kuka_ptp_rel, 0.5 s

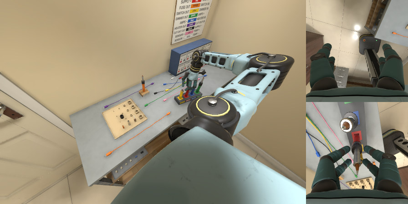R joints 73 113 -91 85 -76 73 8, 254 -647 134, 6 8 -100, -79 61 0, 29, tips 18 -23 131, 19 23 131, -19 22 131, -19 -22 131. L joints 135 67 -115 118 -67 98 -41, 391 268 328, 0 0 -100, 0 -100 0, 112, tips 19 66 131, 19 -66 131, -19 -66 131, -19 66 131. Torso joints 723. Base. Head -52 50. Camera 100 -62 620, 40 -51 -76, -78 -62 0

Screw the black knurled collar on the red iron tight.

R: PTP_REL {A1 0.68, A2 -0.39, A3 -0.03, A4 -0.22, A5 -2.46, A6 4.69, A7 -47.88}
R: GRIP(26.7)
R: SET_thumb({thumb_x 0.0, thumb_y 3.0, thumb_z 0.0})
R: SET_index({index_x 0.0, index_y -2.7, index_z 0.0})
R: SET_middle({middle_x 0.0, middle_y -1.9, middle_z 0.0})
R: SET_ring({ring_x 0.0, ring_y 1.8, ring_z -0.1})
L: PTP_REL {A1 0.07, A2 -0.06, A3 0.07, A4 -0.10, A5 0.11, A6 0.11, A7 -0.02}
SET_torso({t1 -1.0})
